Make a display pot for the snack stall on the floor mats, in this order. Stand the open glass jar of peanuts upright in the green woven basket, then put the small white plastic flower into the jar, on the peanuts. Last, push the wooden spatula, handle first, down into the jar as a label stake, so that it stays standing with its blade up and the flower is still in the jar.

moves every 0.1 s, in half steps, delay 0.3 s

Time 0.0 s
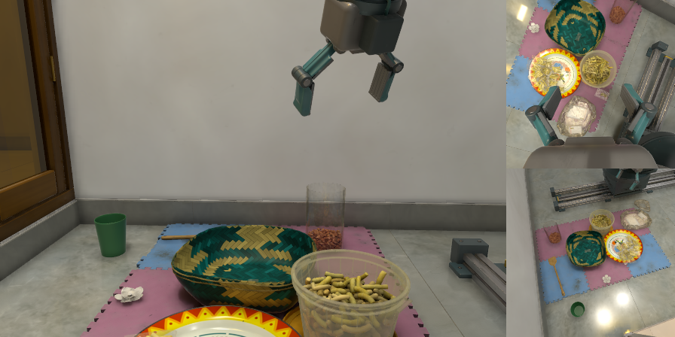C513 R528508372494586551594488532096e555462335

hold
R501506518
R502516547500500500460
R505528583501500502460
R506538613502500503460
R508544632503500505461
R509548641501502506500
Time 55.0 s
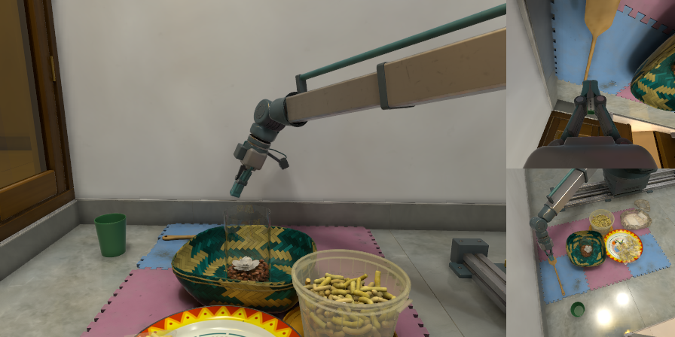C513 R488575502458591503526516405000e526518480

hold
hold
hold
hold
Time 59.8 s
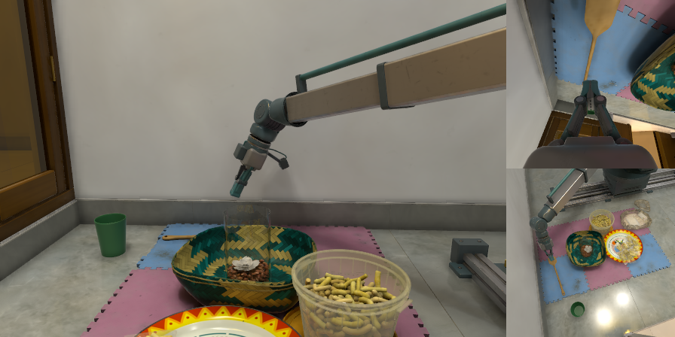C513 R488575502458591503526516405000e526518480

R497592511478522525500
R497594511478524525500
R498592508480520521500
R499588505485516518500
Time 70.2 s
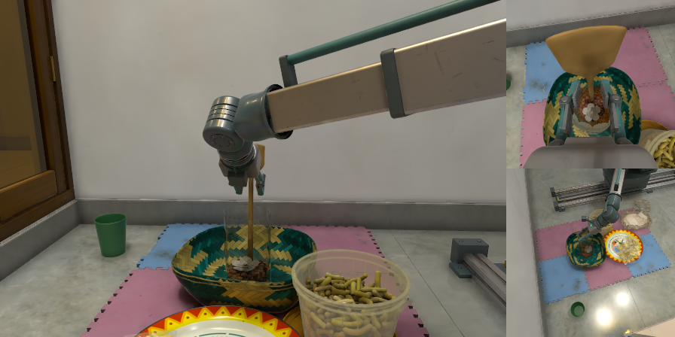C513 R498557449514568572598500480036e510512395

R499498498500500500540
R496482481500500500540
R493464460500500500540
R488438437500500500540
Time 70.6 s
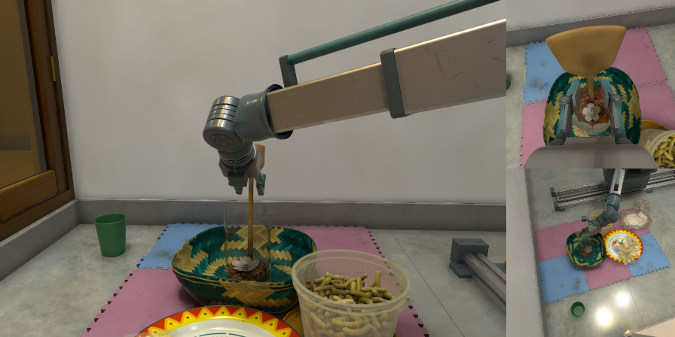C513 R498557449514568572598500480036e510512395

R486424425500500500540
R487422426500500500537
R487432438
R493458460
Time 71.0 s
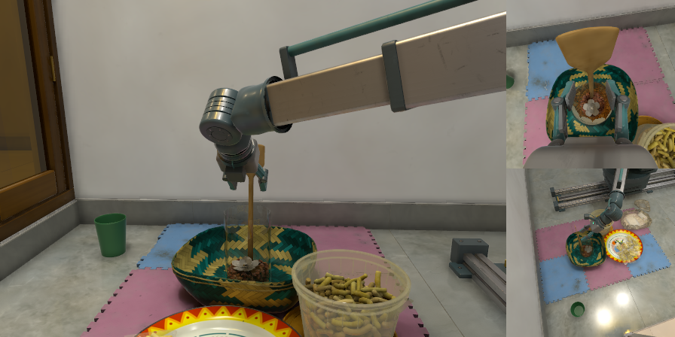C513 R497551443514568572598500480065e509505388

R495478480
hold
hold
hold
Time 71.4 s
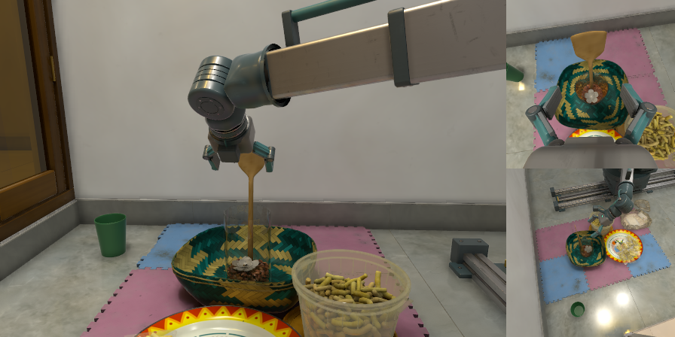C513 R495541434514568572598500480096e508498381

hold
hold
hold
hold
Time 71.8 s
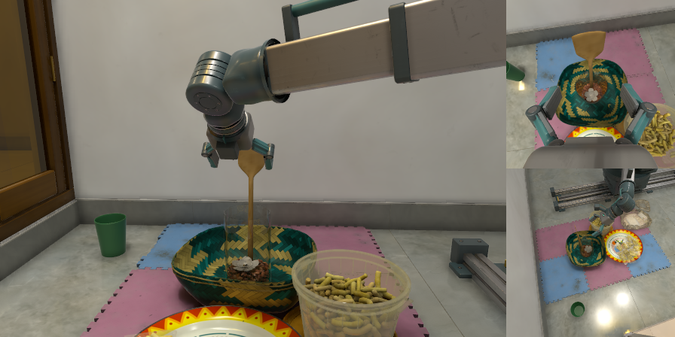C513 R495540433514568572598500480096e508497381

hold
hold
hold
hold
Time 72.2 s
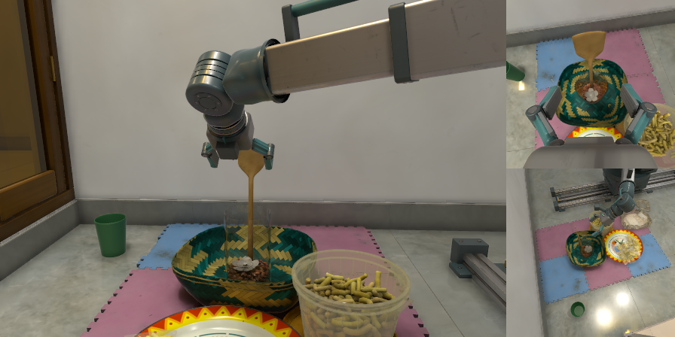C513 R495540433514568572598500480096e508498381

hold
hold
hold
hold
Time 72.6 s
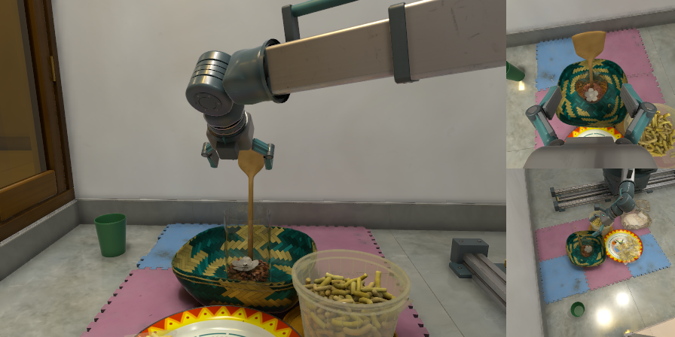C513 R495540433514568572598500480096e508498381

hold
hold
hold
hold
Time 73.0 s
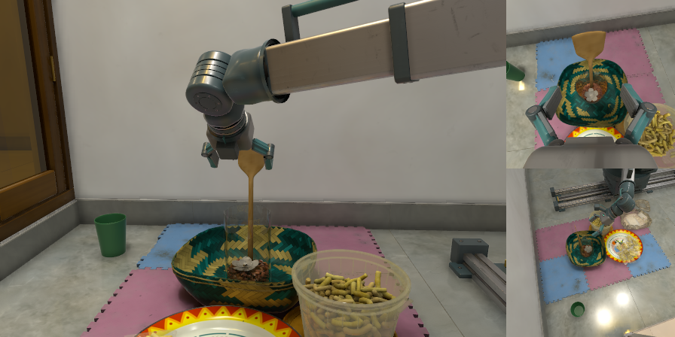C513 R495540433514568572598500480096e508498381

hold
hold
hold
hold
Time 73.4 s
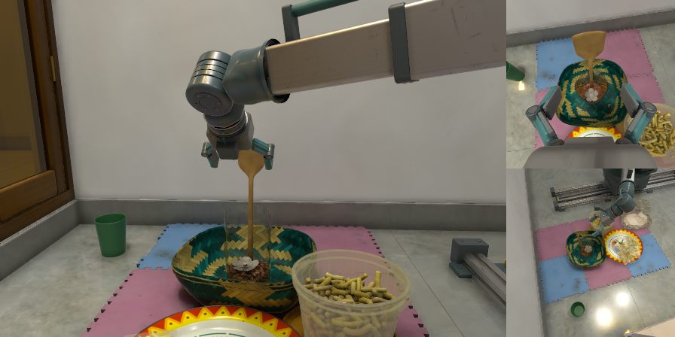C513 R495540433514568572598500480096e508498381

hold
hold
hold
hold
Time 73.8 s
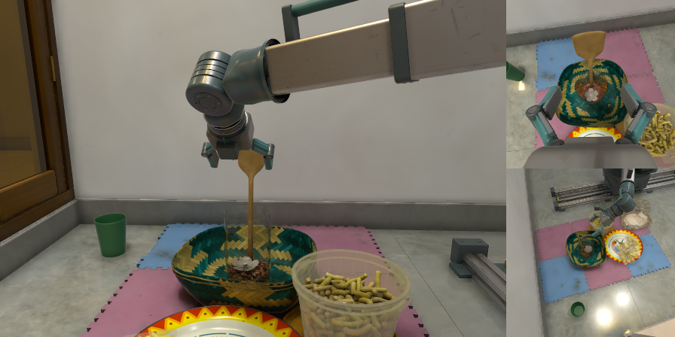C513 R495540433514568572598500480096e508498381

done
